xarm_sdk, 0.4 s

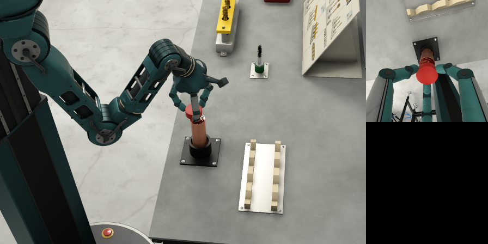R 324 280 177, 0 0 -100, -34 -94 0, 42, tips 0 -29 152, 26 15 151, -25 14 151. Base. Camera 981 -691 1308, -41 57 -71, 86 51 -8
arm.set_servo_cartesian([324.0, 279.5, 177.1, 179.9, 0.1, -19.8])
arm.set_gripper_position(241)
arm.move_thumb(0.0, -29.4, 151.6)
arm.move_index(25.6, 14.8, 151.4)
arm.move_middle(-25.0, 14.4, 151.5)
base.move(0.0, 0.0, 0.0)

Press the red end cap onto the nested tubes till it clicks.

arm.set_servo_cartesian([333.2, 281.2, 158.0, 180.2, -0.4, -19.8])
arm.set_gripper_position(156)
arm.move_thumb(0.0, -17.2, 147.5)
arm.move_index(9.6, 5.8, 144.4)
arm.move_middle(-8.9, 5.4, 144.4)
base.move(-0.1, 0.0, 0.0)
